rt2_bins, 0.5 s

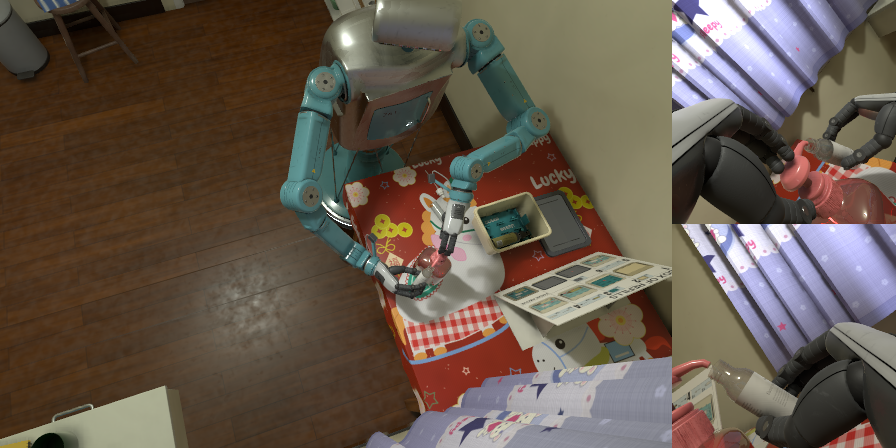R 646 -148 825, 38 93 -5, 88 -34 32, 25, tips 15 26 124, 21 65 126, 4 66 125. L 586 -65 910, 29 -19 -94, -80 50 -35, 40, tips 15 -19 124, 21 -75 125, 4 -73 127. Base. Camera 834 -537 2061, -34 17 -93, 39 92 3

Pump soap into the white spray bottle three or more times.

0 129 127 119 128 128 128 228 128 128 128 128 128 128 128 128 128 128 129 109 128 128 128 149 128 128 128 128 128 128 128 127 127 128 128 128
